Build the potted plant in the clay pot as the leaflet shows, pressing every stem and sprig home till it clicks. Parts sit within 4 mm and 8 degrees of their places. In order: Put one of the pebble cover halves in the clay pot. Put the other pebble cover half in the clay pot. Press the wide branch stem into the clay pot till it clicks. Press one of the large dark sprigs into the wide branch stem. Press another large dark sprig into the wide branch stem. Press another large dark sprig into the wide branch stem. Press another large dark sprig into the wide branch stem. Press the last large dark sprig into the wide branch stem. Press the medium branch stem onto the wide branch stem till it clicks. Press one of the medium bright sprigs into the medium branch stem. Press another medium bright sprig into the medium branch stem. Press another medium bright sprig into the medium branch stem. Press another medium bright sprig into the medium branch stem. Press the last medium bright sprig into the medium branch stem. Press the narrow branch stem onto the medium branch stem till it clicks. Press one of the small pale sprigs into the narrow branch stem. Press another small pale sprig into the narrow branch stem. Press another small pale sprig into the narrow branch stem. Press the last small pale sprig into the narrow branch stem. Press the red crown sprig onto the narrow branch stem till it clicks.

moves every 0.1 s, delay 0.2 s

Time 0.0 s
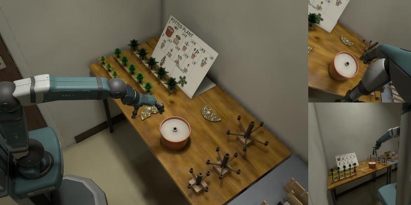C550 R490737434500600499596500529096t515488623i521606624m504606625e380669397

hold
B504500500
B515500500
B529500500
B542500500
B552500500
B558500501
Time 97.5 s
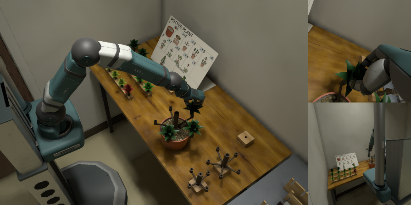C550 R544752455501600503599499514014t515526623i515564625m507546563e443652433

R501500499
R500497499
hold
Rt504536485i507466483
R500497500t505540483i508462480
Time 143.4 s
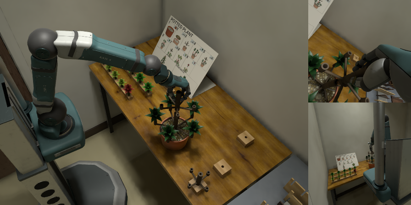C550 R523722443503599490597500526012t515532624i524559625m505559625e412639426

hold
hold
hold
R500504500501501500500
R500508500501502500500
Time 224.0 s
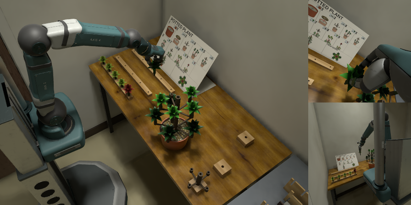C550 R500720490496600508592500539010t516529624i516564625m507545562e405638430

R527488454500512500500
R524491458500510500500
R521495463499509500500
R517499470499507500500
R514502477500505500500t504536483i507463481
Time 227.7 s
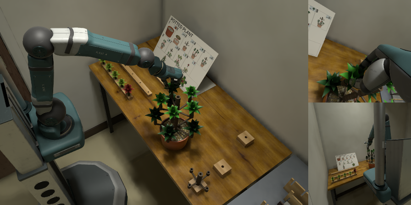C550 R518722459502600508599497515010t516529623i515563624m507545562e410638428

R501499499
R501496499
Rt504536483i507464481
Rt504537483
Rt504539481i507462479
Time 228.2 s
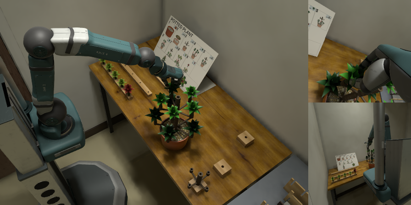C550 R518722459501600507599497515010t516529623i515563625m507545562e409639428

Ri507462479
Rt502531488i505470486
Rt500511497i501489497
Rt500499500i500501500
Rt500497500i500503500
Rt500496500i500505500
Rt499490500i500512500m500499505
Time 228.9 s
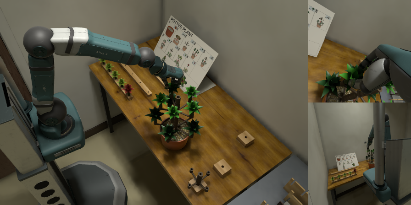C550 R518721459502600507599497515014t516526624i516565625m507545562e409638428

Rt499490500i500512500m500499506
Rt499494500i500506500m500500507
Rt499500500m500500506
Rm500500505
Rm500500504
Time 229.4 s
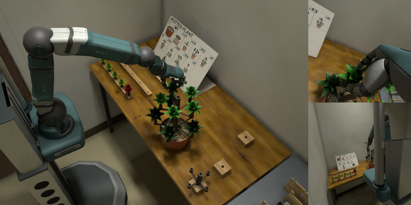C550 R518721459502600507599497515030t515515624i516577625m507544569e409638428

hold
hold
R500491500
R500481500
R499478500
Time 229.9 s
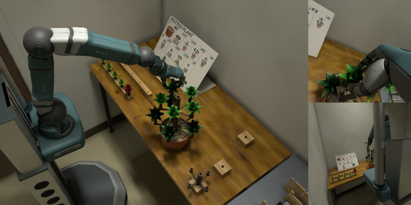C550 R518721459502600507599497515028t515517624i516576625m507544574e409638428

R500482500
R501490500
R500496500
hold
R500500500
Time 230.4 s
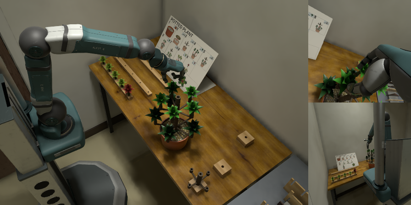C550 R518712459502600507599497515028t515517624i516576625m507544574e406638427

hold
Rt500497501i500505501m499499504
Rt500488502i502513502m498503522
Rt500478500i505523500m498525542
Rt500476498i505520499m500549543
Rt501482497i503515497m501557527
Ri504508498m501536508
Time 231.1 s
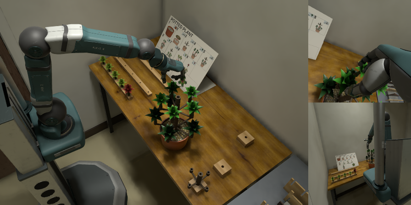C550 R518712459502600507599497515048t515505626i518590627m505548598e406638427

Ri503504499m501519500
Rt500499500
hold
R500499499t500506501i500496501m500495500
R503493492500502500500t500514501i500488501m500487500
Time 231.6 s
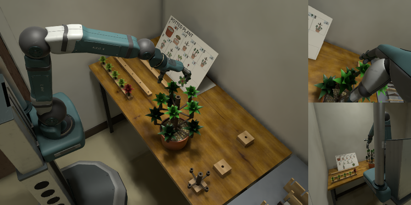C550 R518712459502600507599497515096t516488623i523606624m506605625e406638427

R507486482499503500500t500515501i500486501m500487500
R510482471498505500500t500513500i500488500m500487500
R514482461498506500500t500513500i500489500m500488500
R517487454497506500500t500513500i500489500m500488500
R518494450496506500500t500513500i500489500m500488500
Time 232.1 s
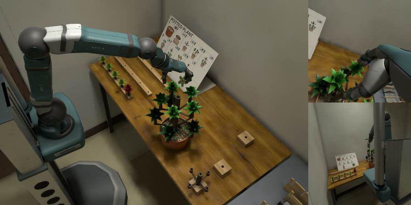C550 R521707452502600506599497511073t515503624i523591625m506591625e406638426

R518502448495505500500t500510500i500489500m500489500
R518509448495505500500i500497500m500497500
R518515449495504500500t500499500i500498500m500499500
R518519450495504500500t500505499i500495499m500496499
R516524452496504501500t501521495i499487498m500488497
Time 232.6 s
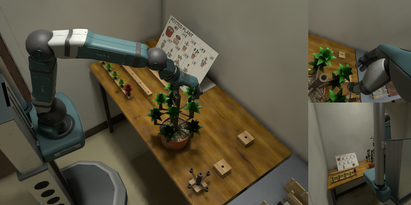C550 R530705427502600499600498500040t515520624i523576626m506574625e413639424

R516528454496503501500t500503500i500498500m500499500
R515532456496503501500t500495501m500502501
R514534458496503500500t499489502
R513536460497503500500
R512539463497503500500
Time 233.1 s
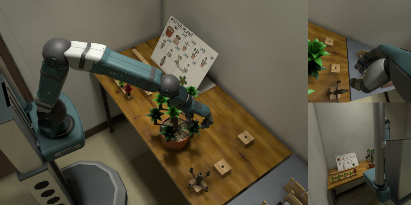C550 R539718403500600492600500494029t516527624i523571625m506571624e426643419

R511543467498502500500
R510546472498502500500
R507547479
R503547488499501500500
R501544494
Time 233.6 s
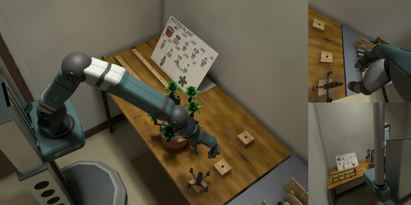C550 R546740384498599488599500489036t515521624i523573625m506572625e440651412

R500538498
R500530500
R499523500
R499514500
hold
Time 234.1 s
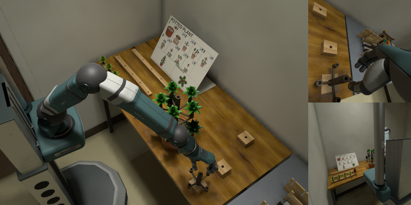C550 R547762381498599487599501488036t515521624i523573625m506572625e450659408

hold
hold
R500508500
R500516501
R500521501
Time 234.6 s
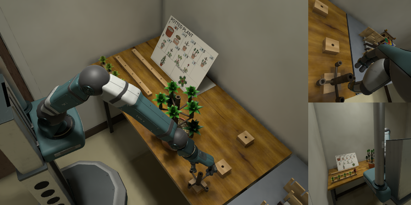C550 R547766381498599487599500488036t515521624i523573625m506572625e451660408

R500523500
R500522500
R501519500
R500516500
R500512500
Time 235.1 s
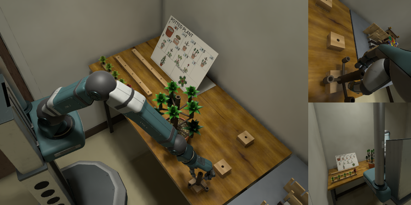C550 R547777381498599487599501488036t515521624i523573625m506572625e456665406

R499506500
hold
R500500500
Rt500505500i500495500m500496500
hold
Rt500505500i500495500m500496500
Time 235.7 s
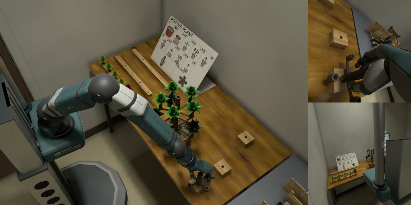C550 R547781381498599487599500488036t515521624i523573625m506572625e458668406

Rt500504500i500495500m500496500
Rt500504500i500495500m500496500
Ri500495500m500496500
Rt500504500i500495500m500496500
Ri500495500m500496500
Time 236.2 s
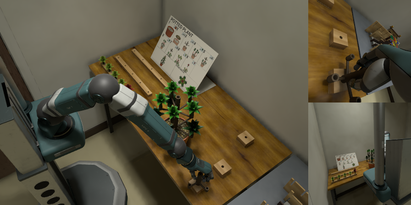C550 R547782381498599487599500488022t515528624i523565625m506566625e458668406

Rt500501500i500495500m500496500
Rt500499500i500500499m500496501
Rt500505499i500497499m500499500
Rt501517495i499493497m500496497
Rt503525491i498488496m500492495
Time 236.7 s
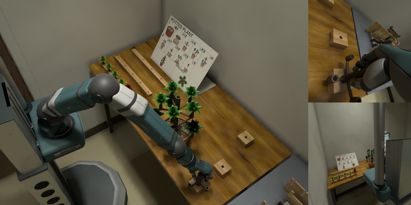C550 R547781381498599487599500488016t515529625i524560626m506560625e458668406

Rt502519494i498490497m500492496
hold
hold
hold
R500489500
R500476500
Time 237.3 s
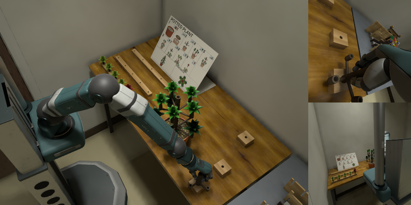C550 R547782381498599487599500488013t515532624i524559626m507561625e458668406

R499464500
R500457500
R500451500
R500447500
R499445502t503519493i498489496m499491496
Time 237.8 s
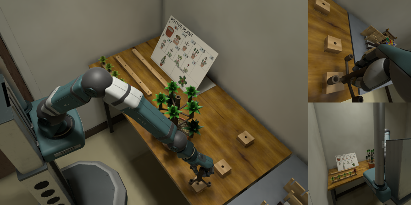C550 R547768381498599487599500488013t515532624i524559626m507561625e452661407

R498446505500499500500t503518494m499492496
R497447510t504519493m499491496
R495448514500498500500t504522492i497488495m500490495
R493449518500497501500t504523491i497487495
R492450522500497501500t504525490i497486495m500489495
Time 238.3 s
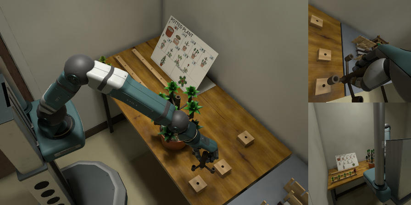C550 R546739383499599487599500489013t515532624i524559626m506560625e440651412

R491454526500496500500
R489456529500495500500
R488458532500495500500i497485494
R487460535501494500500
R486464539501494500500
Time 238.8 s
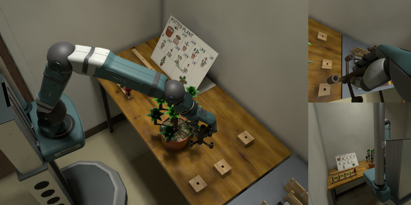C550 R541712396500599487600500497012t515533624i524560626m507560625e427644418

R485468542501493500500
R484473545500492500500
R483479547500491500500
R483487548500491501500
R483496546501491501500
